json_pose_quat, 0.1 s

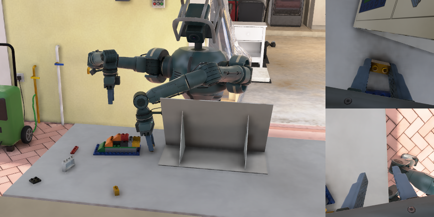R 332 -320 140, 0 0 -100, -91 -41 0, 45. L 484 -34 19, -8 19 -98, 94 33 -1, 31. Base. Camera 1901 658 737, -86 -39 -33, -41 91 1
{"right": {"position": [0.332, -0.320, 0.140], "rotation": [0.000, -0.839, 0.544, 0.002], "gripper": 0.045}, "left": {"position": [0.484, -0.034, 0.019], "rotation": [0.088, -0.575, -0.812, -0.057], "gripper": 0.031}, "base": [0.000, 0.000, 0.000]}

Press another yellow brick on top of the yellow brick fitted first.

{"right": {"position": [0.332, -0.319, 0.140], "rotation": [-0.001, -0.839, 0.544, 0.002]}, "left": {"position": [0.484, -0.034, 0.020], "rotation": [0.087, -0.575, -0.812, -0.056], "gripper": 0.000}}
